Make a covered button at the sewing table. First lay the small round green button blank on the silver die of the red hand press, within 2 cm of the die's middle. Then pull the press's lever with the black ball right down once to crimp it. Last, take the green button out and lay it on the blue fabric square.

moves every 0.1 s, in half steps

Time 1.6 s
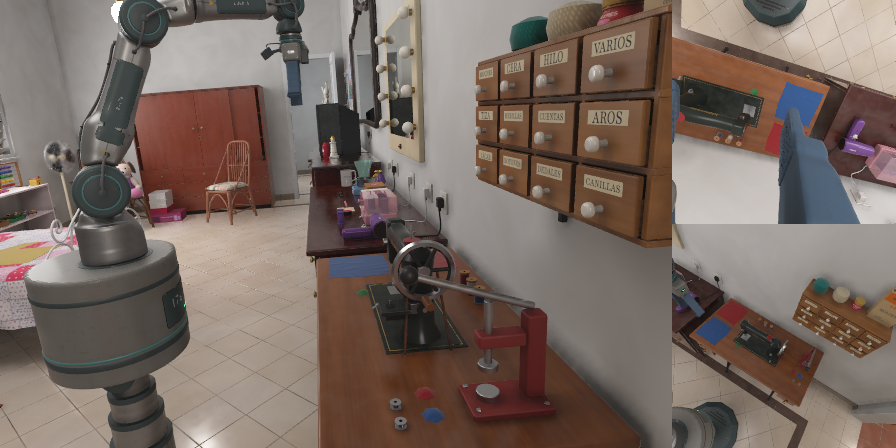C515 R472501582500600500495500600090e389447538

R497498497
R502514494503500497500
R509542489506498492500
R516570484512498489500
R523590482514500483500
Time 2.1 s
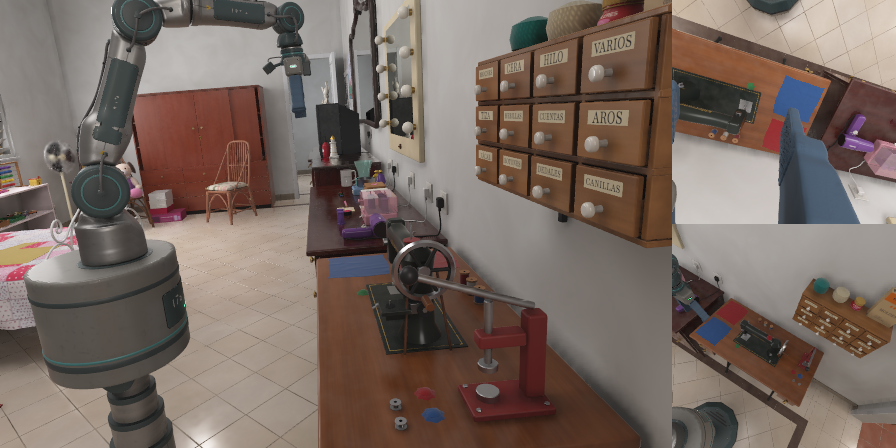C515 R475512581505600506494494600090e386446535

R528602479515502479500
R527606481515500479500
R527606478514502478500
R528606479512502476500
R528606479509504476500
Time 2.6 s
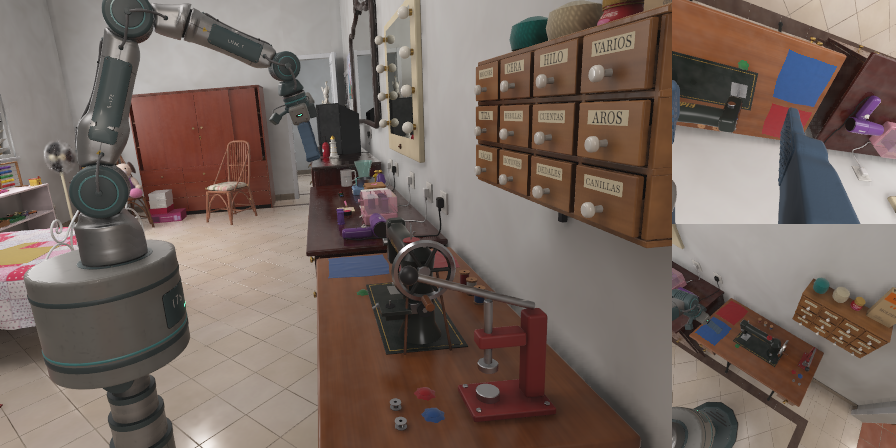C515 R483541576524595518493484598090e384444531

R528606479508504475460
R529606478505504475460
R528606476503504474460
R529606478501504474460
R529606478499504476470
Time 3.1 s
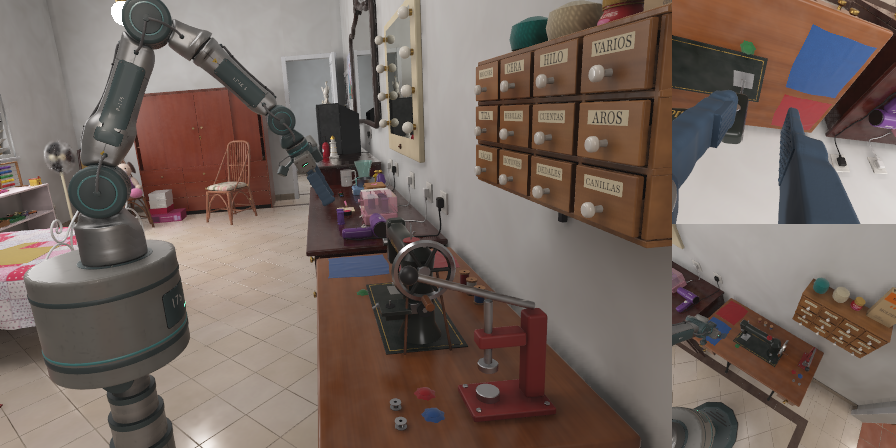C515 R491570570545587519493482598043e394448533

R528606479498504475500
R528606476496502473500
R528606476492502472500
R529608472489502473500
R529606475489502473500
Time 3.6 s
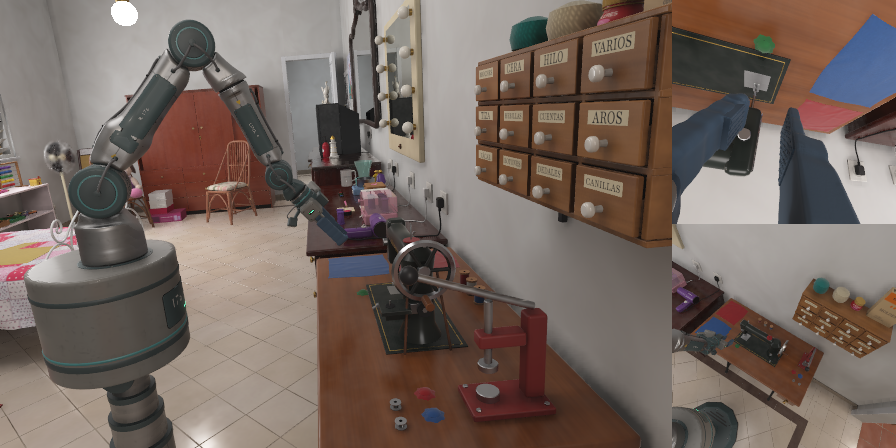C515 R499598564564576513491490599036e415462540

R528604476489502473500
R522590480488502474500
R516568484490500478500
R509540492493500486500
R504516495
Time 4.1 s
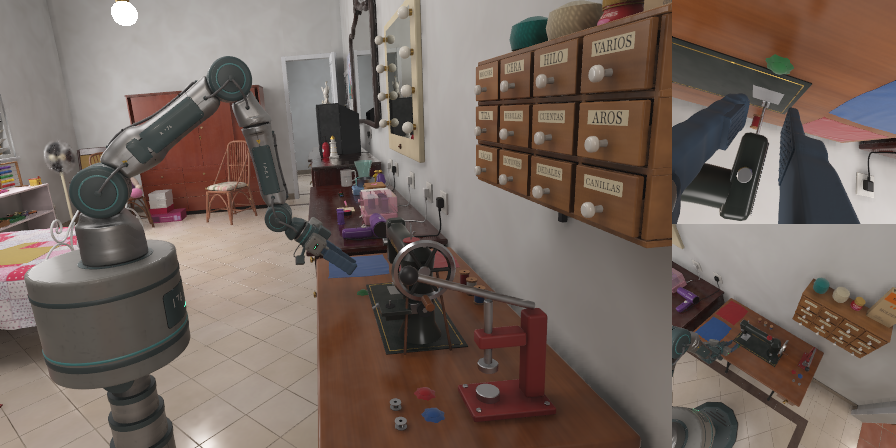C515 R504617560576565507491500600036e433482547

hold
hold
hold
hold
R498496499
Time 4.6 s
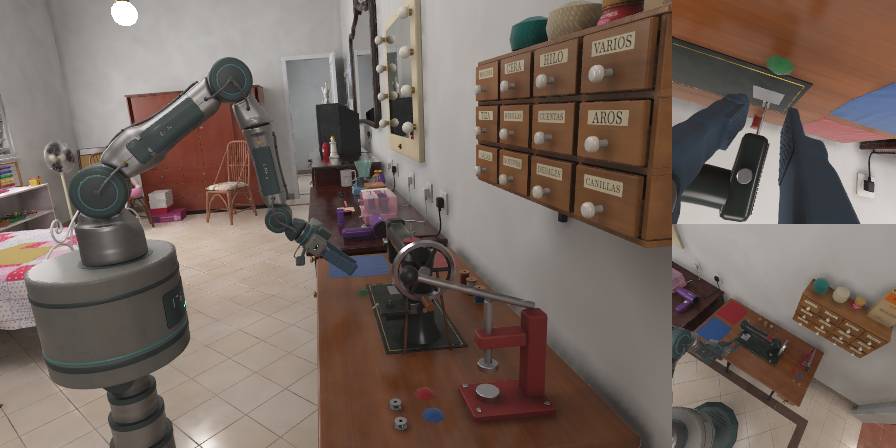C515 R504617560576564507491500600036e433483547

hold
hold
R500498497501500498500
R507508498504500493500
R514522496506500487500
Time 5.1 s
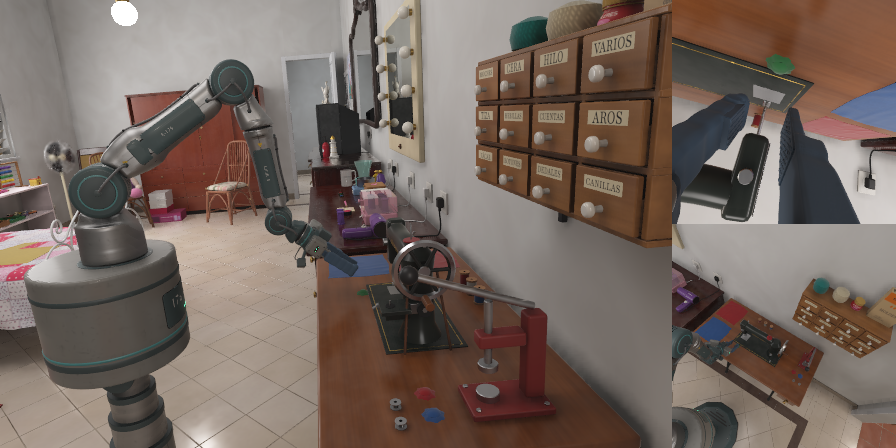C515 R505618560578562508491499600036e434484547

R522532495508502481500
R525536495509502476500
R523540498508500478500
R518540497507500485500
R510534498504500493500
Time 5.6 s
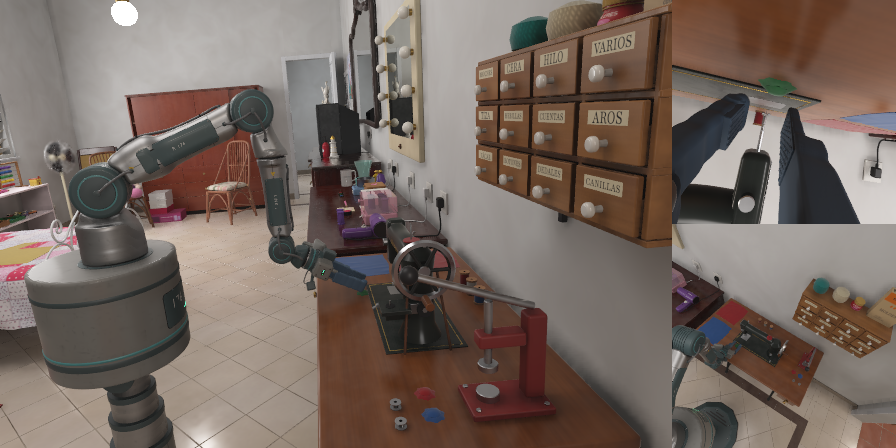C515 R511629559587548511491493599036e444502548

R505526497
R501518498
R500510500
R498502499
hold
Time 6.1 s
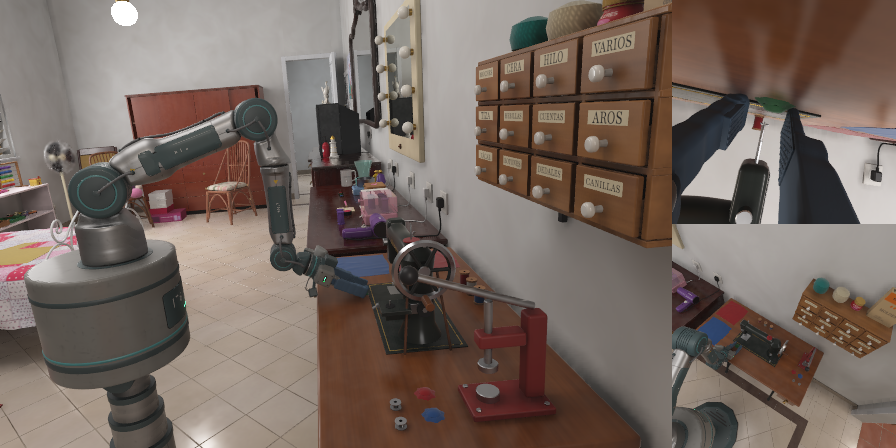C515 R511632559587547511491494599036e446507549

hold
hold
R498500499500500500480
hold
hold
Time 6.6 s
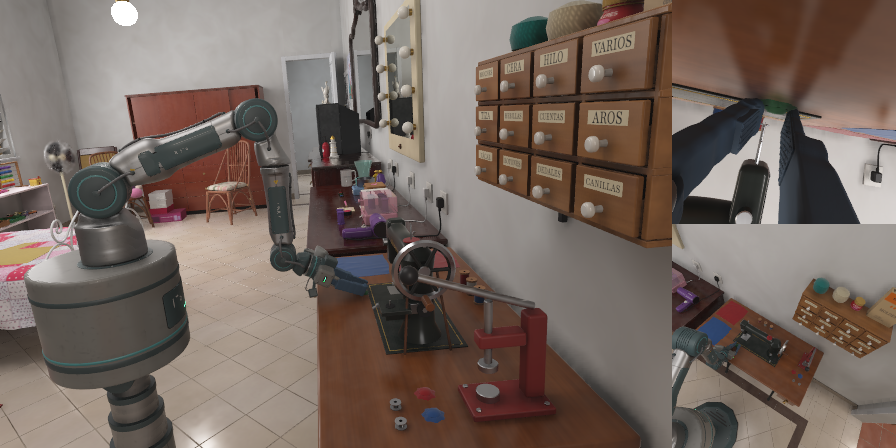C515 R511633559587547511491494599022e446507549

hold
R497492500
R497484500
R498470499
R498454499
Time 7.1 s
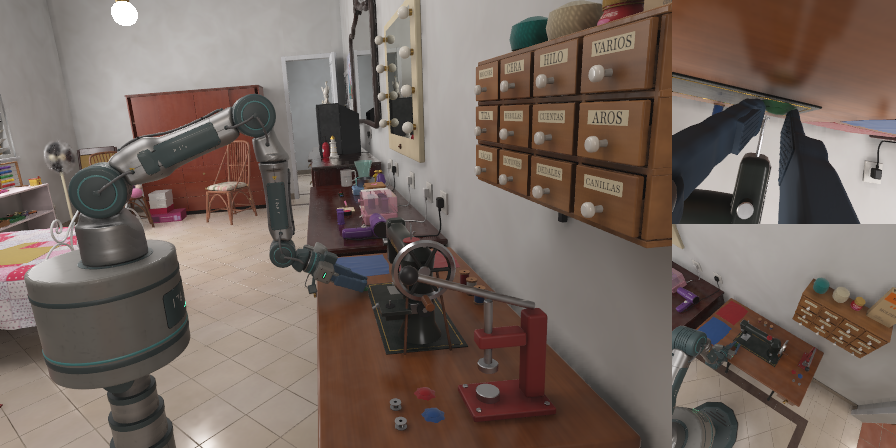C515 R511629559587547511491494599021e445505549

R498448499
R498456499
R500470497
hold
R498496499
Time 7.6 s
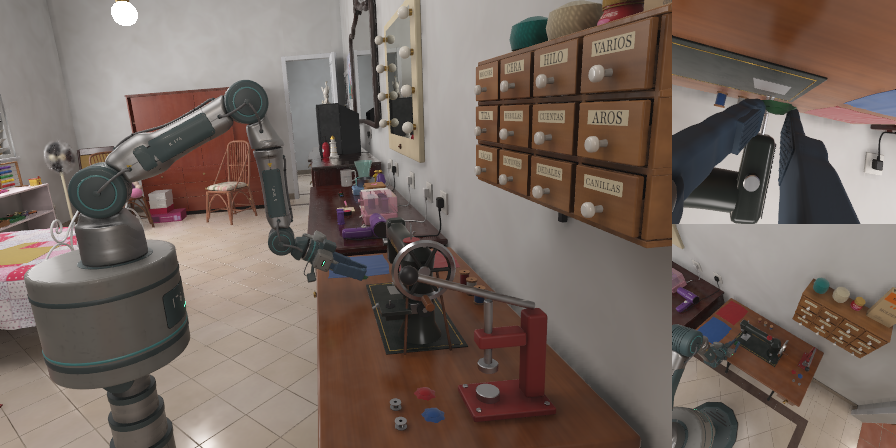C515 R511621559587548511491494599021e442496547

hold
hold
R490494471
R482492440
R477490410498502499500
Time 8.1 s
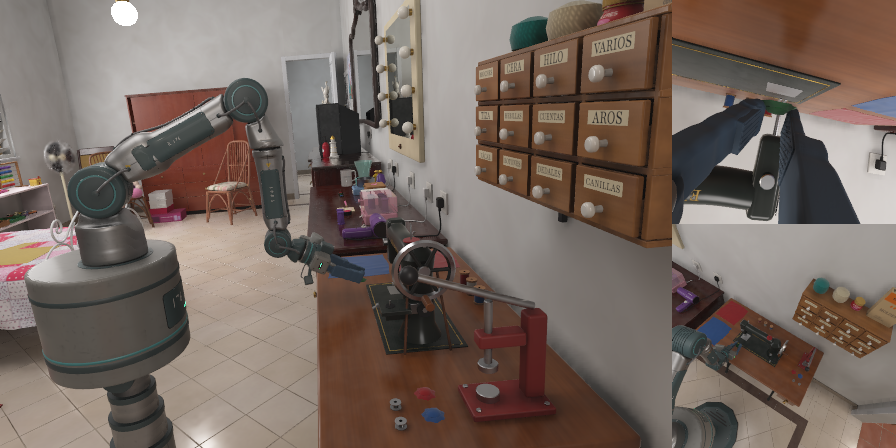C515 R509620551587548511491494599021e442495543

R473490396497502500500
R471488389497502500500
R470488386496502499500
R470490386496502499500
R470490386
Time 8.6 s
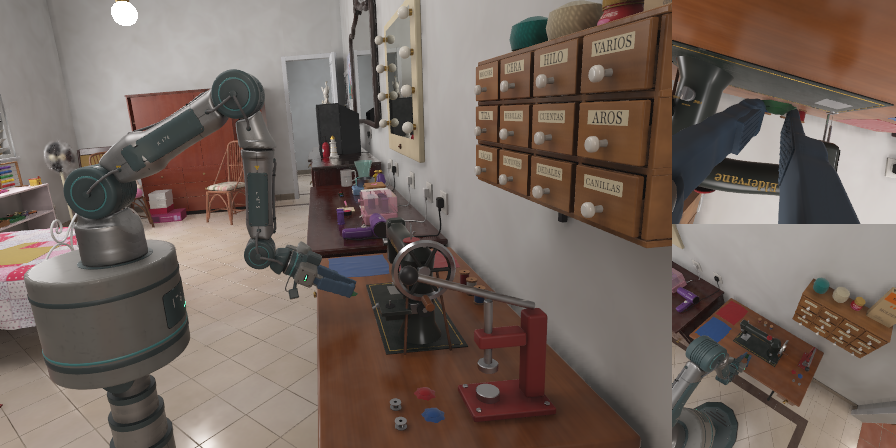C515 R502618522588548508493497600021e444493519

R472490387497502500500
R476490386
R483492386497500500500
R486494386497500500500
R490494384
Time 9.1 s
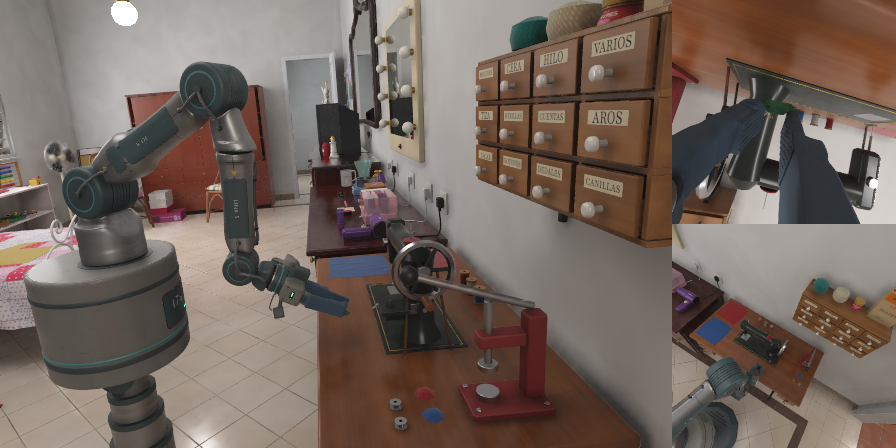C515 R497617491587548507493499600021e438491490

R495494385
R502496386497500500500
R509498387
R522498390
R532498394500500500500
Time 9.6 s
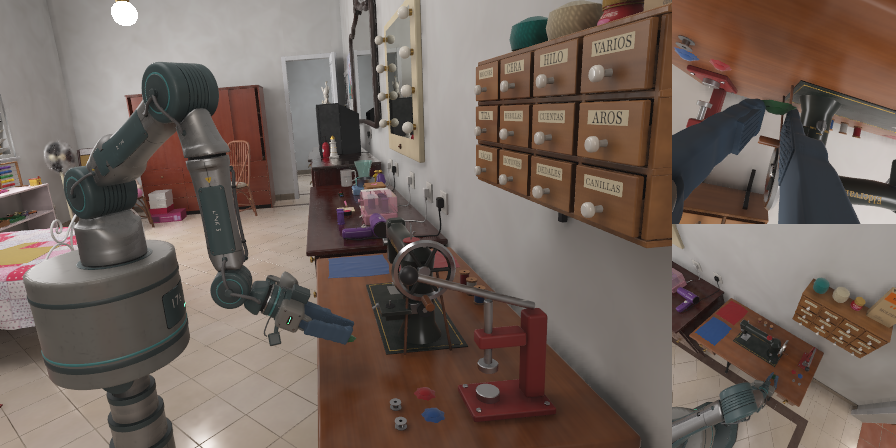C515 R500617461588548507492500600021e428492469

R547498401
R560498407500502497500
R574498416
R580498421
R585498428500502497500
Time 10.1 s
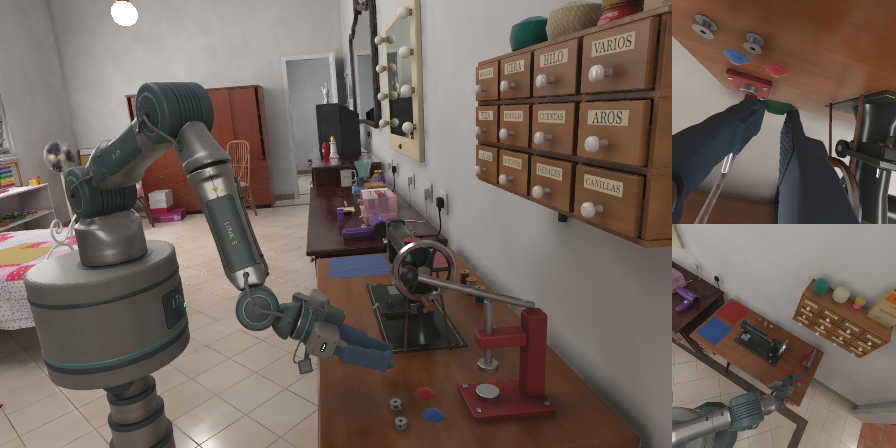C515 R519617437588547507492499600021e427501460

R582498433498502496500
R568498447
R548496465500502497500
R524496484
hold
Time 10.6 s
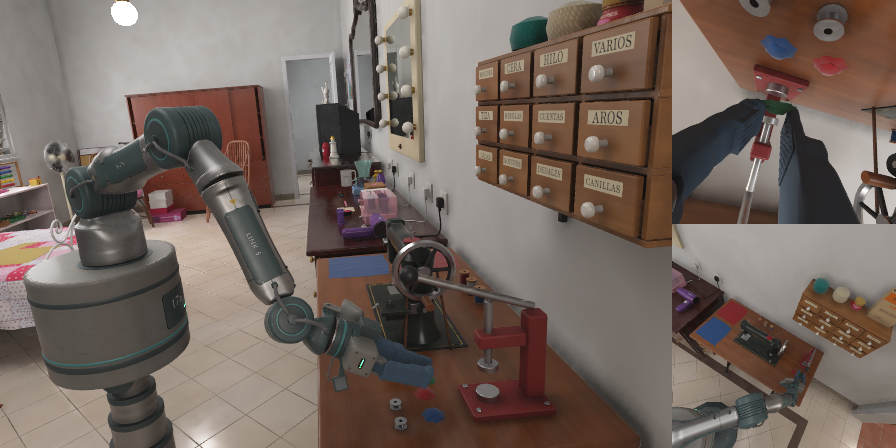C515 R532618426589545507493500600021e430512457

hold
R499496504
hold
hold
R499496504
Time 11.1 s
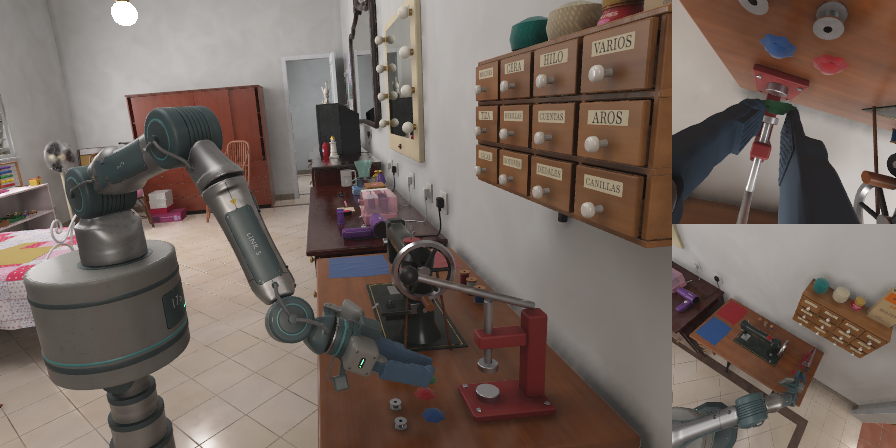C515 R532618426589545507493500600021e430512458

R498496506
hold
hold
hold
R521502502500500497500
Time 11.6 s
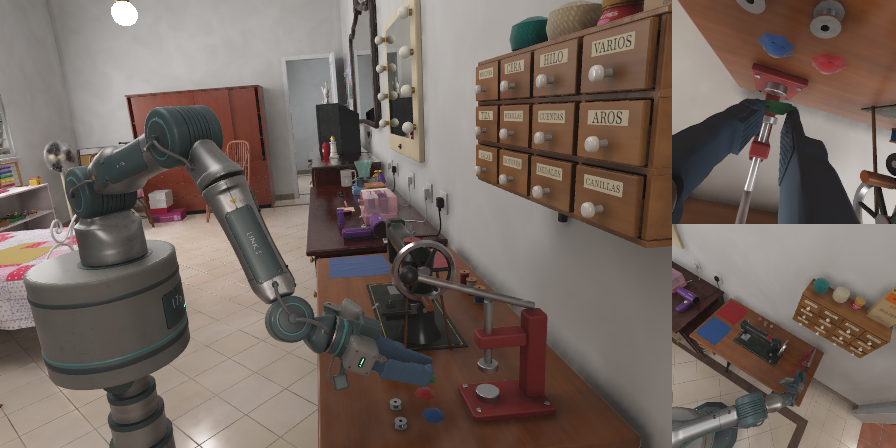C515 R532618427589545507493500600021e430511458

R546510505500500494500
R563520506500498494500
R566520506499498492500
R561516505
R556510505500500494500
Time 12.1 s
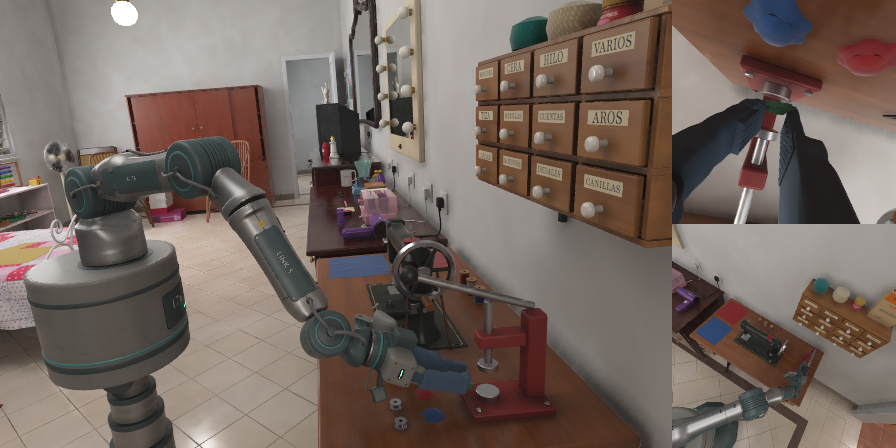C515 R549623428591540508491500600021e436526460

R547504503
R539504504
R531502503
R526500503
R513502503
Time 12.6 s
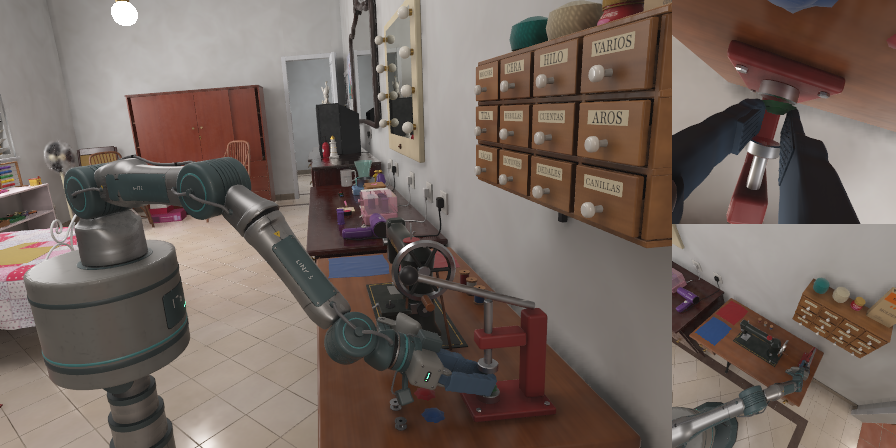C515 R559625428591540508491500600021e439536463

R503502503
hold
R496498502
hold
hold
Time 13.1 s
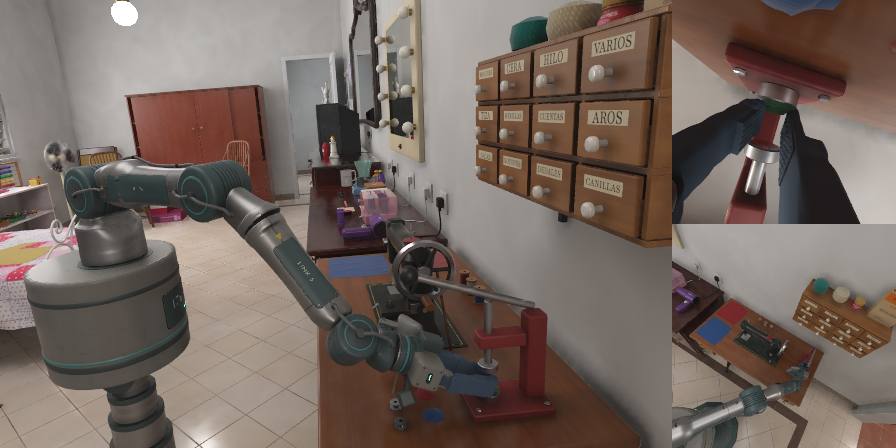C515 R559626428592539508491500600021e439538463

hold
R497498503500500500517
hold
hold
hold
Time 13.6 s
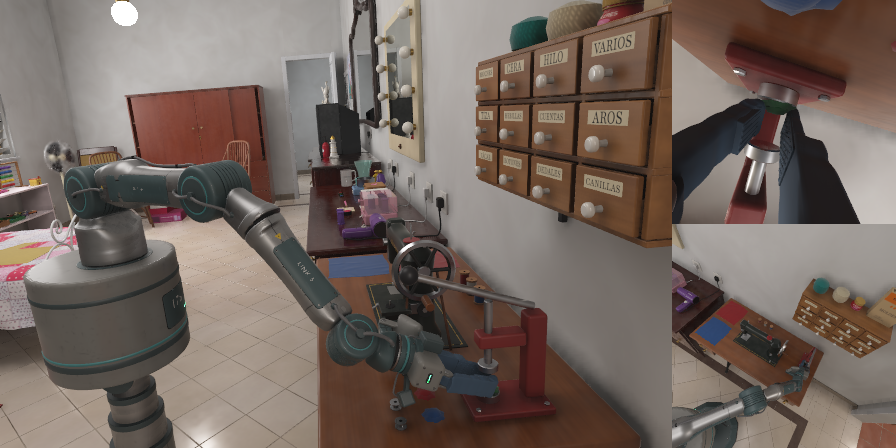C515 R559626428592539508491500600021e439538463

hold
hold
hold
hold
hold
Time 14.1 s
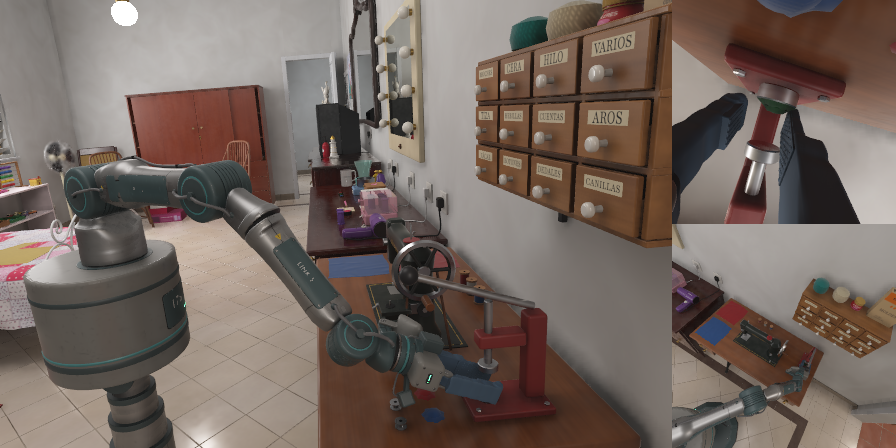C515 R559626428592539508491500600038e439538463

R497494503
R495494506
R482490506
R466486503
R446480499499500502500
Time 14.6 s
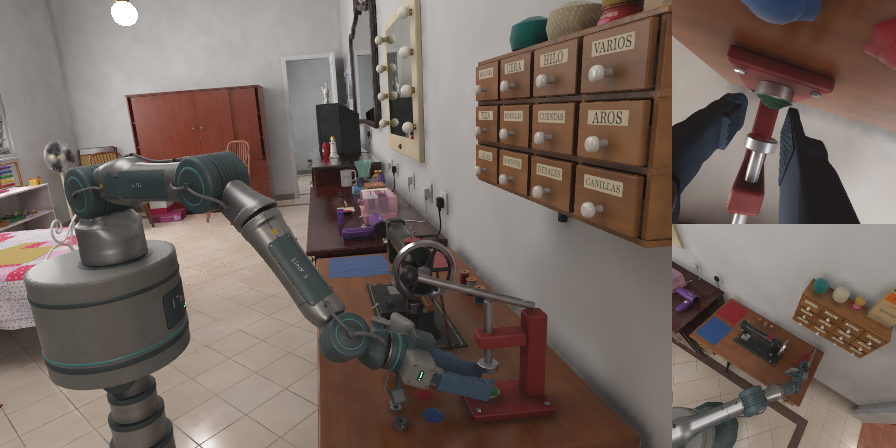C515 R554624429592539508491500600038e438533462

R428474499499500504509
R415460499499500510500
R411446500500498516500
R422426502499498517500
R438412505499498517500
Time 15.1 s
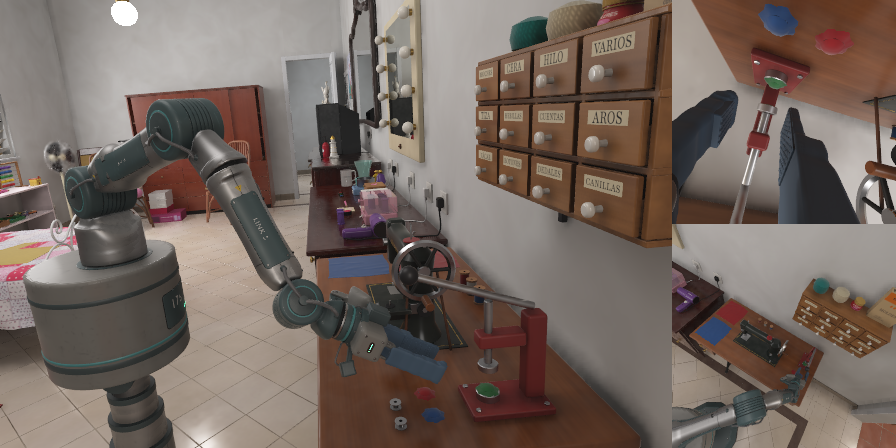C515 R534611428587549507491500600047e430508460

R458402506498500514500
R473400504498500512500
R486414504501500508500
R493436502500498506500
R496466502
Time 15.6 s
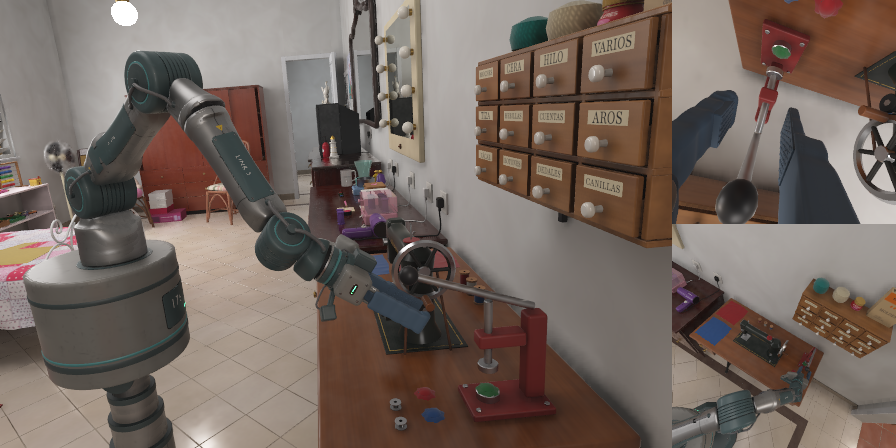C515 R529591429583556507491500600047e422487466

hold
hold
hold
R497476503
R499458502
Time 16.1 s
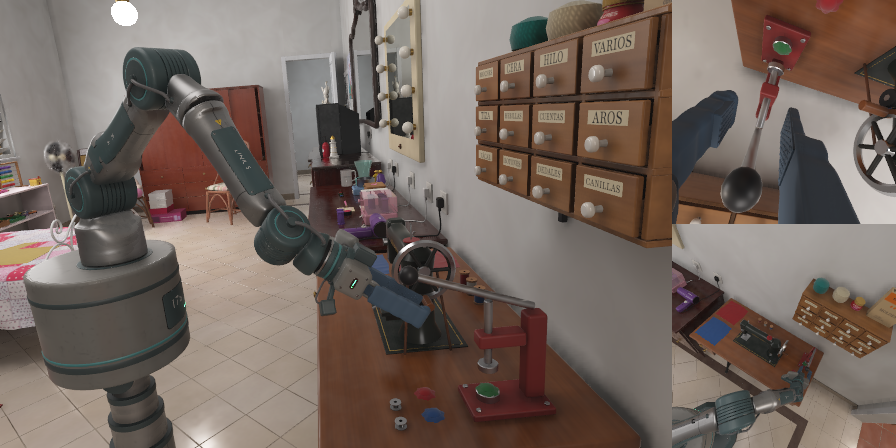C515 R529588429583556508491500600047e421486466

R498444499
R500446497
R500454494
R498468496
R497482497
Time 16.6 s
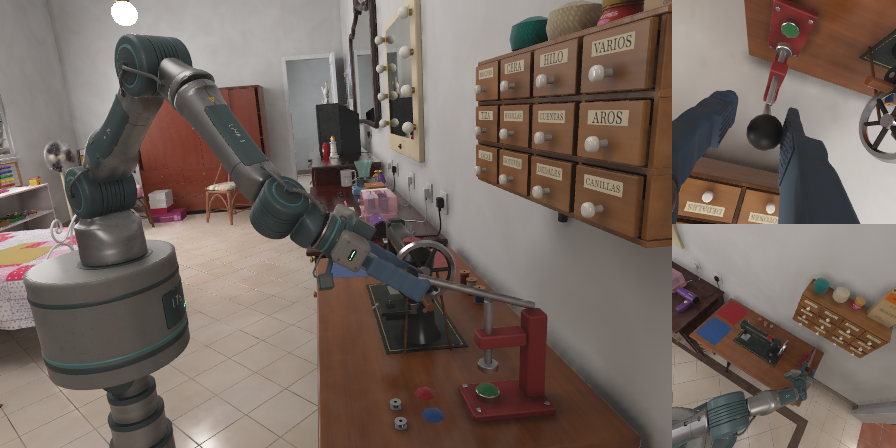C515 R529577428583556508491500600047e418480468

hold
hold
R499496502500502500460
R499496502500502500460
R499496502500500500460
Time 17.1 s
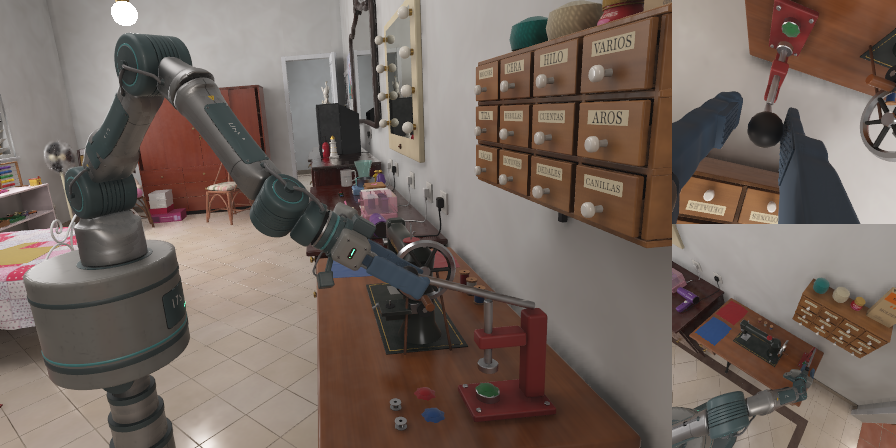C515 R529577428583556507492500600033e418479469

R499496502500498500460
R499496502500500500490
R499496502500500500490
R499496502498500499490
hold
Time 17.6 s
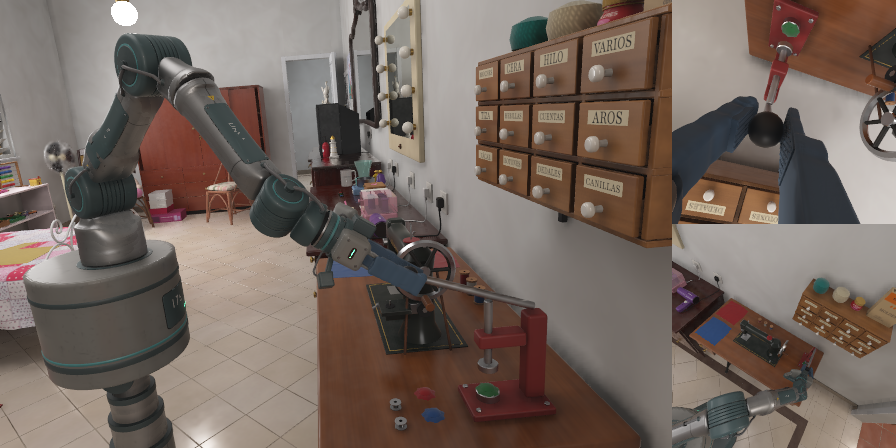C515 R529577428583556507491500600028e418480468

hold
hold
hold
R493512502
R489530501
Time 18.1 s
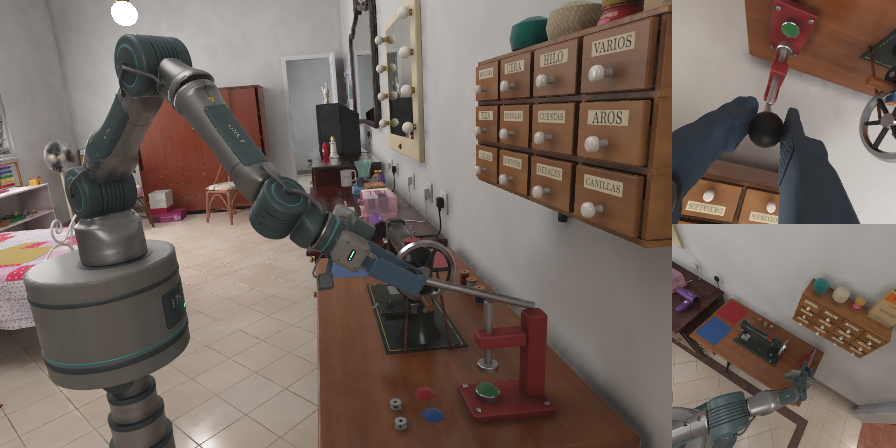C515 R529578428583555507491500600028e418480468

R483554501499500502500
R483566501
R487572502
R492570501
R496558502
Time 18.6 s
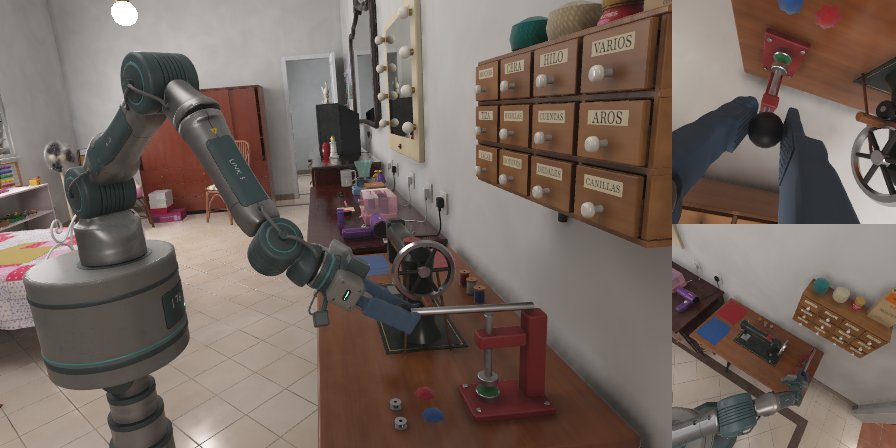C515 R526594427583555507491501600028e421488464

R499546502
R500536503
R500530503
R500528503
R500528503
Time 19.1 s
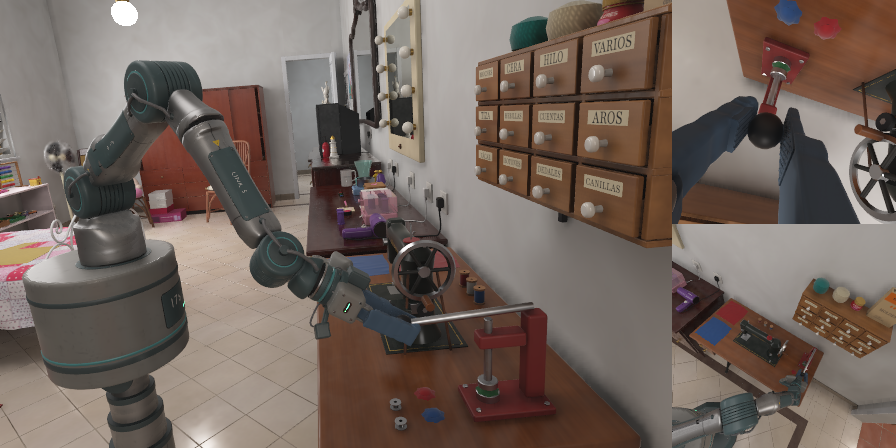C515 R526598427583555506491502600028e423492463

hold
hold
R500530503
R500532503
R500532503
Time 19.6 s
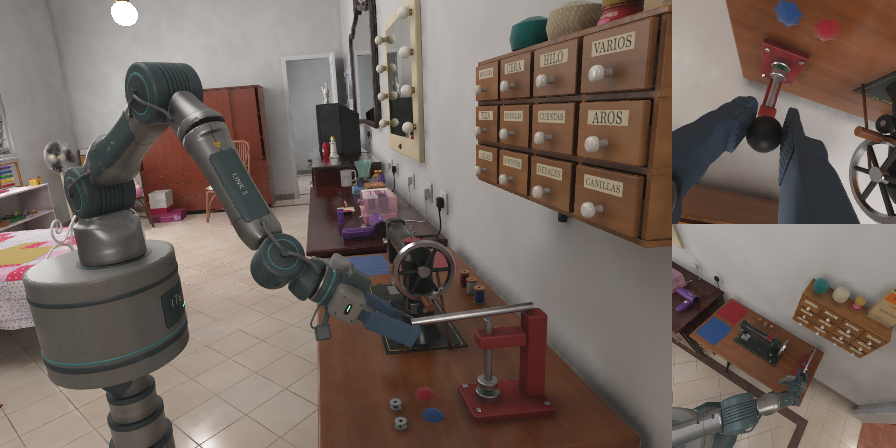C515 R526599427583555506491502600028e424492463

hold
hold
hold
R497510503
R496490502
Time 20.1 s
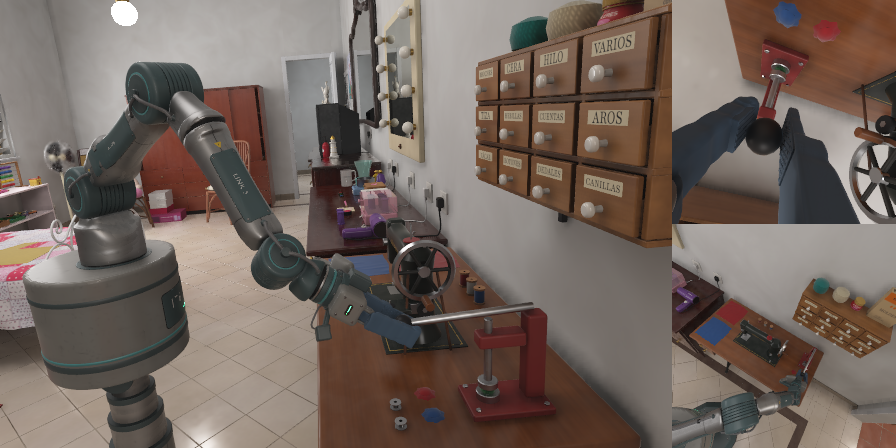C515 R526599427583556507491502600027e424492463

R497458503
R499426502
R503418503
R506424502
R506440502
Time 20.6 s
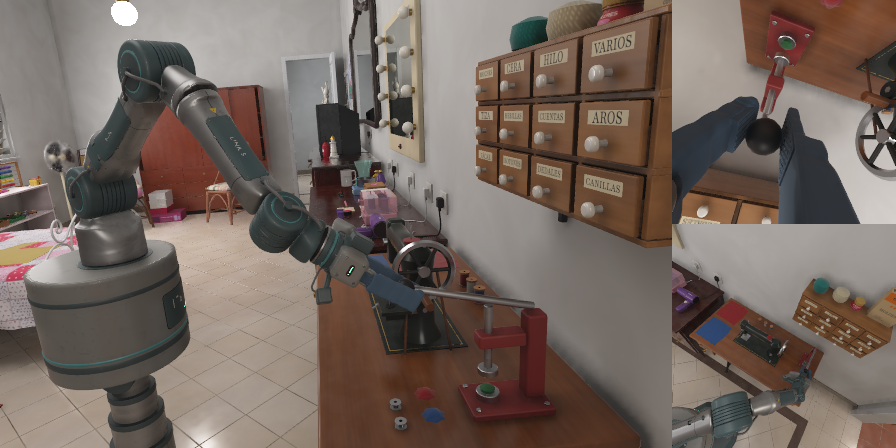C515 R528582428582557507491500600027e419482467

R504456501
R499476502
hold
R493494502
hold
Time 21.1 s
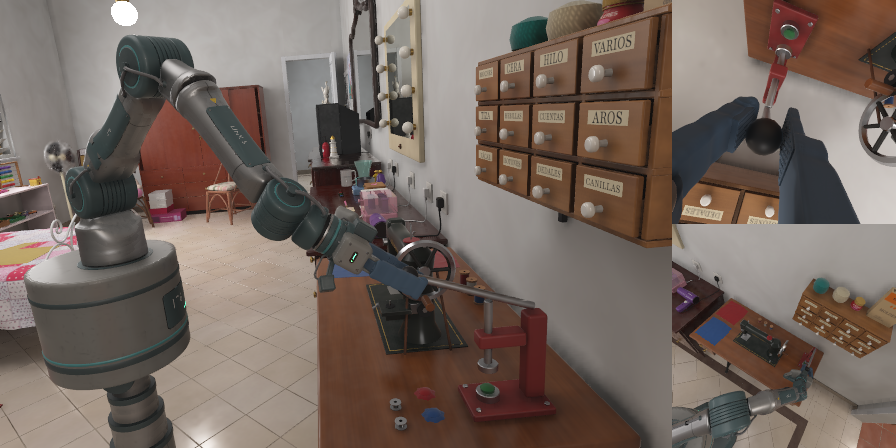C515 R529578428582556508491500600027e418480468

R497496503500500500500
hold
hold
R496498502
R497496503
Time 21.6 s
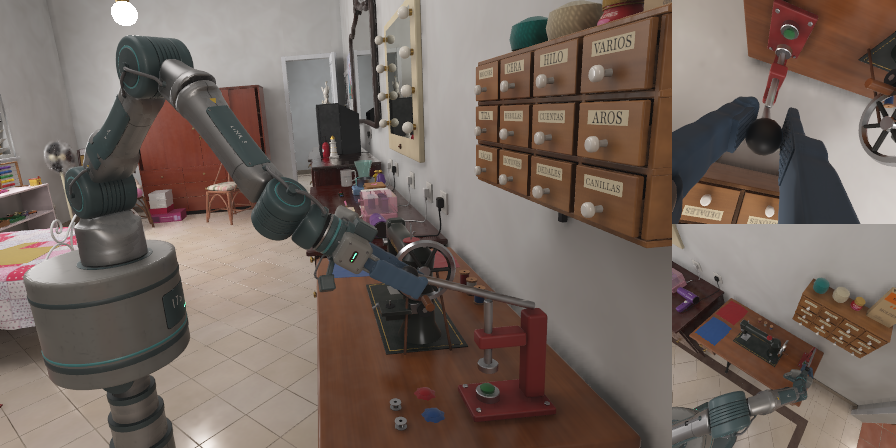C515 R529578428582556508491500600027e418480468

hold
hold
hold
R497496503500500500520
hold
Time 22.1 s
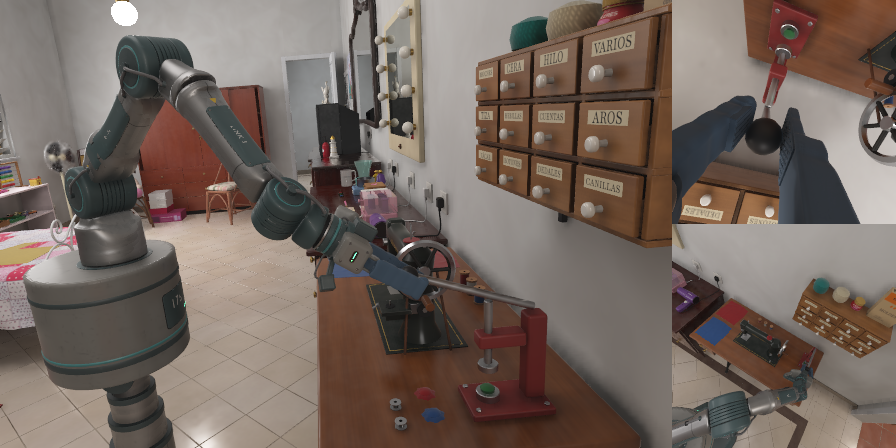C515 R529578428582557508491500600039e418480468

hold
R499498502
hold
R496514505
R494536510498502499500
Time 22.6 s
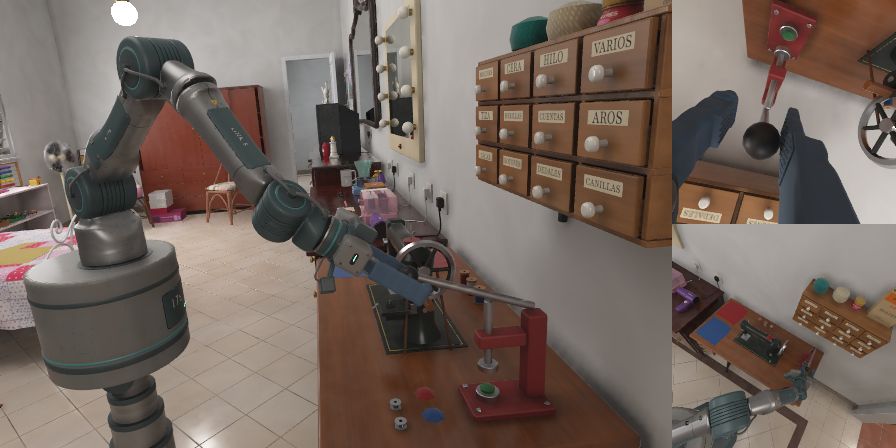C515 R529581428582557508491500600047e419481468

R495568512500502497500
R498592506501500496500
R500608500502500494500
R504608498502500491485
R521602500503500487500
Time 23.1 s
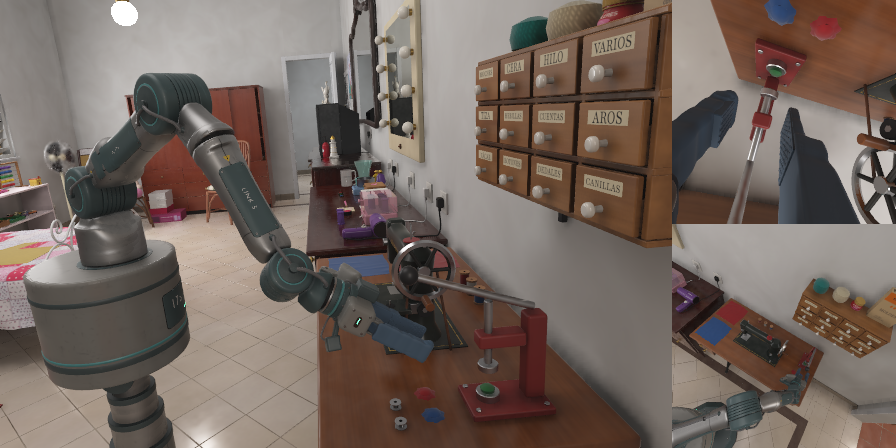C515 R530607429585552508491499600047e426497462

R543592499506500484500
R552570500509502484500
R547544500509502484500
R531518500
R513504500502500494500
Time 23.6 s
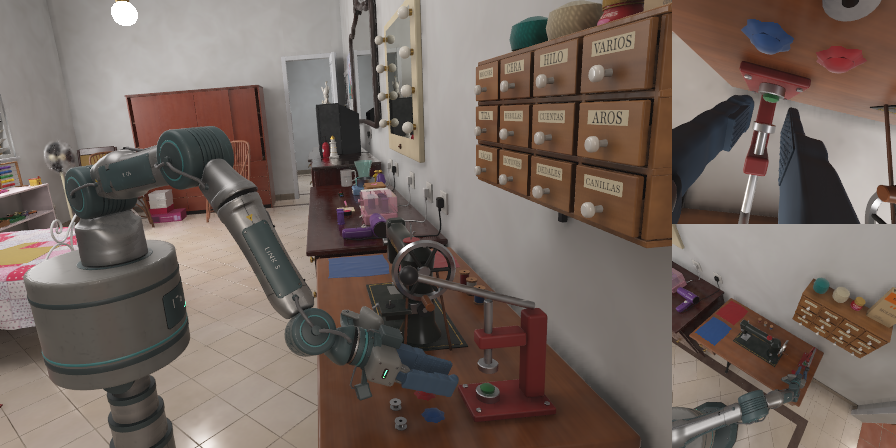C515 R542621428590541511491494599032e433521458

hold
hold
hold
hold
hold
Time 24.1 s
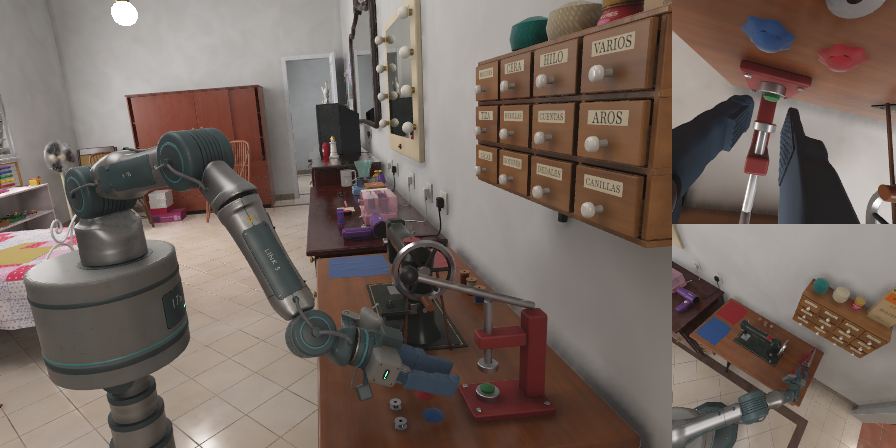C515 R542621428591540511491494599032e433522458

hold
R499494502
hold
R499496502
hold
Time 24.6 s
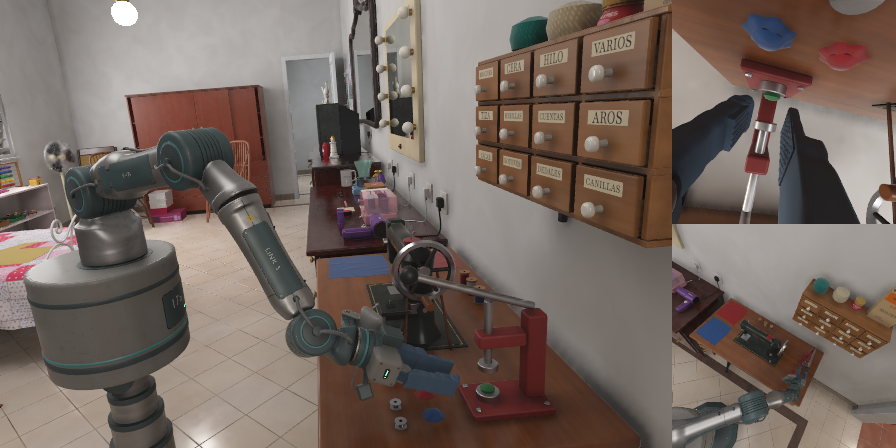C515 R542621428591540511491494599032e433522458

R502498501
R520504501
R539510504500502497500
R549514504
R546510505
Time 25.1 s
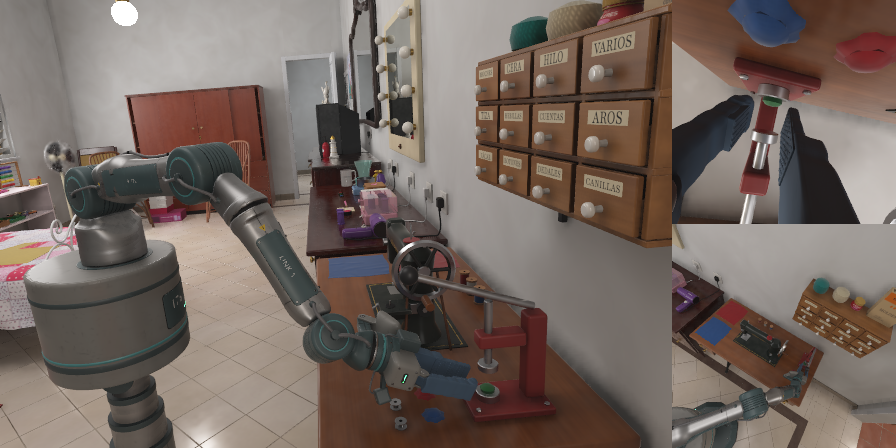C515 R550624428591540510491494599032e436529460

R540506502
R533502504
R529500503
R523500504
R512502502
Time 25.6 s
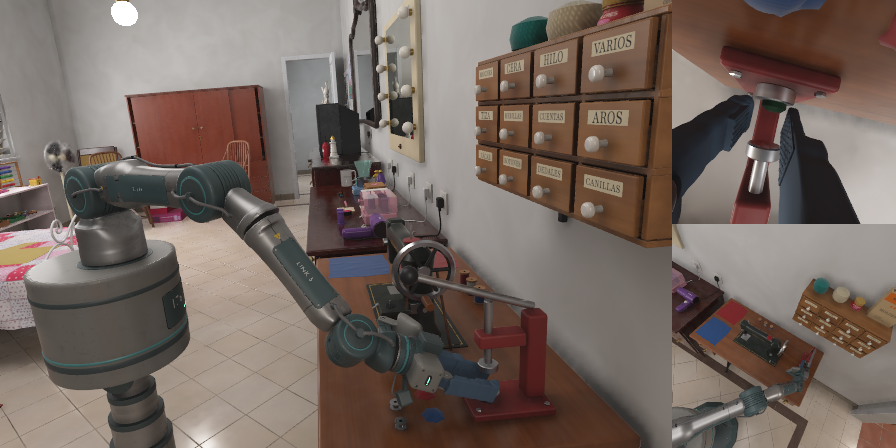C515 R559626429591540510491494599032e439538462

R502504501
R499502502
hold
hold
R499502502500500500485
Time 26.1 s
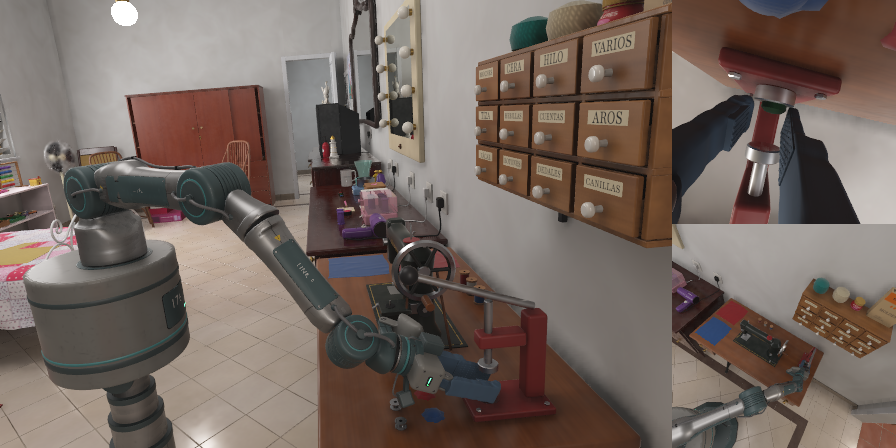C515 R559626429591539510491494599032e439539462

hold
hold
hold
hold
hold
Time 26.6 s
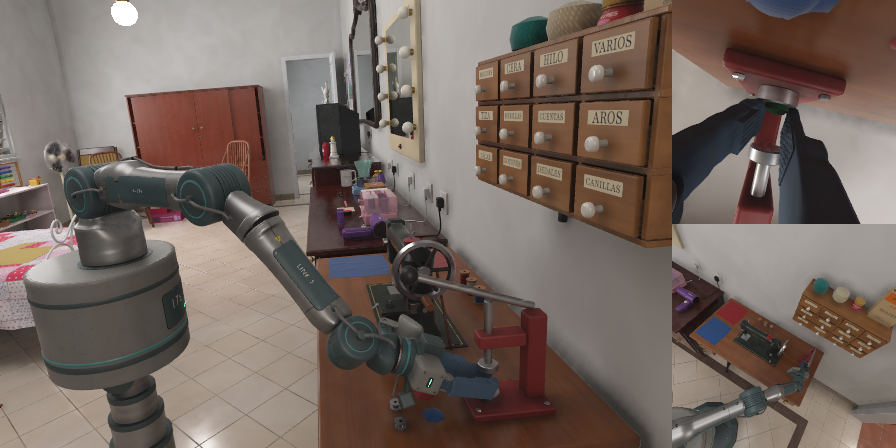C515 R559626428592539510492494599021e439539462

R495502506
R491496508
R486492507
hold
R494492500
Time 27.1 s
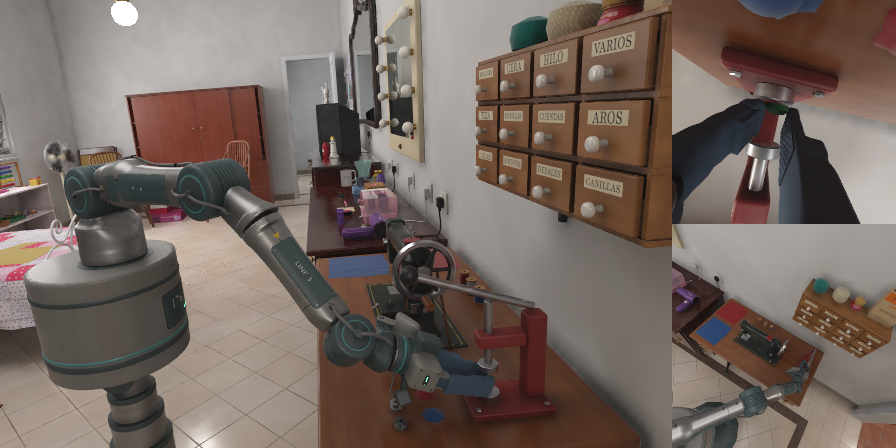C515 R558625429591539510491494599021e438537462

hold
hold
hold
hold
R496496502
